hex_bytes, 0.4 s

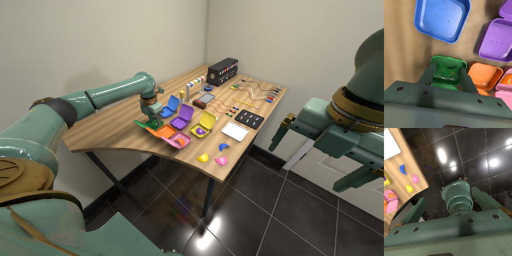R 226 242 144, 0 100 0, 68 0 -74, 110. L -184 456 506, 1 100 0, 76 -1 -65, 53. Camera 479, 0 70 71, 100 0 0

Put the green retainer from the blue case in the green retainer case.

8008008008008008000007FF80781180F7F17FE60B
